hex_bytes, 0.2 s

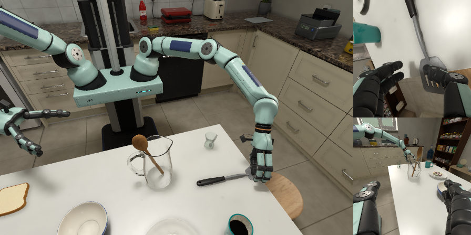R -452 489 480, 95 29 -7, -9 3 -100, 152, tips 0 -92 177, 15 90 178, -15 90 178. L 344 672 422, -6 82 -57, 8 57 82, 48, tips 0 38 178, 15 -32 178, -15 -32 178. Camera 720, 1 66 75, 100 -2 0

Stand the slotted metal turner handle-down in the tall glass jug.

8008007FF7FF8008000008008008008008008008008008007E580B74B8518207E8ACE8007F27F8800800800800800800
